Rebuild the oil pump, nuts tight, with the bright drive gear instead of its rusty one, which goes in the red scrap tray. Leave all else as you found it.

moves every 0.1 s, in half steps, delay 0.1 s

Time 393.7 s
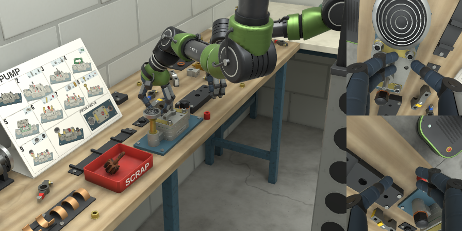C528 R529675624500600500529500404036t500473645i512526647m488526647e615597586 L482670583500600500406500533020t500519645i512482646m488481647e538598502

Lm500501500
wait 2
L498492498500482500500
L496486498500460500500
L492490497500430500500
L488502497500406500500
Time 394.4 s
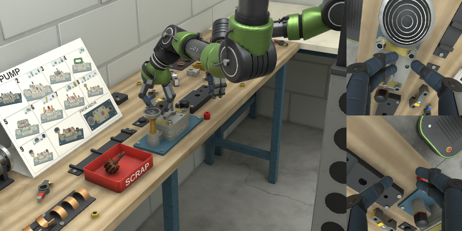C528 R529675624500600500529500404036t500473645i512526647m488526647e615597586 L482669583500600500403500522020t500519645i512482646m488482647e537598504

L486512496500390500500
L484518496500384500500
L485520494498390500500
L487520495498404500500
L490522495498432502500
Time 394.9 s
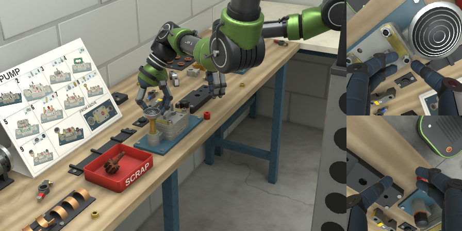C528 R529675624500600500529500404036t500473645i512526647m488526647e615597586 L479672582501600501411501454020t500519645i512482646m488482647e531596516

L496520498
L500514498
hold
hold
L502502496
